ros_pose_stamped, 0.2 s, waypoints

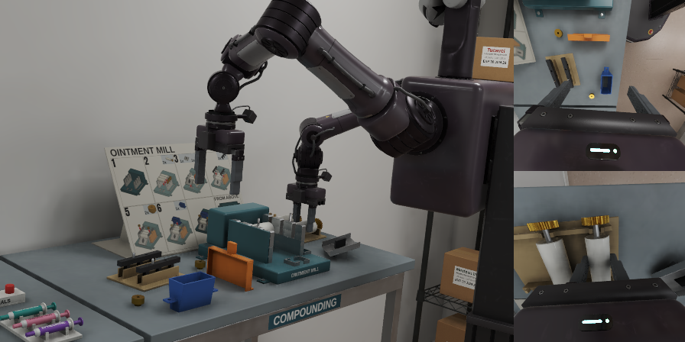R 555 -321 37, 0 0 -100, -99 13 0, 39. L 459 270 252, 0 0 -100, -96 27 0, 110. Base. Camera -428 1528 549, 52 -84 -17, -84 -54 8
right_pose: {position: {x: 0.5552, y: -0.3210, z: 0.0371}, orientation: {x: 0.658, y: -0.753, z: -0.001, w: 0.000}}
right_gripper: {position: 0.0390}
left_pose: {position: {x: 0.4587, y: 0.2705, z: 0.2519}, orientation: {x: 0.606, y: -0.795, z: 0.001, w: 0.002}}
left_gripper: {position: 0.1100}
base: {forward: 0.0000, left: 0.0000, turn_left: 0.000}

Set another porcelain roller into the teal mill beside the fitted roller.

right_pose: {position: {x: 0.5557, y: -0.3180, z: 0.0754}, orientation: {x: 0.658, y: -0.753, z: -0.001, w: 0.000}}
right_gripper: {position: 0.0350}
left_pose: {position: {x: 0.4586, y: 0.2702, z: 0.2519}, orientation: {x: 0.606, y: -0.795, z: 0.001, w: 0.002}}
base: {forward: 0.0001, left: 0.0001, turn_left: 0.000}
